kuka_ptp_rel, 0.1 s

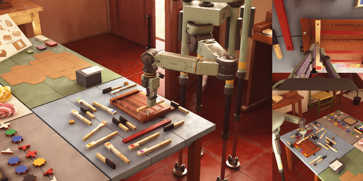R joints -48 90 89 134 89 91 114, 551 -116 68, 0 0 -100, -35 -94 0, 12. Torso joints 590. Base. Camera 2043 744 999, -76 -48 -45, -52 85 -3

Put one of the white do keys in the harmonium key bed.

PTP_REL {A1 0.24, A2 -0.05, A3 0.16, A4 0.00, A5 0.17, A6 -0.07, A7 -0.73}
GRIP(0.4)
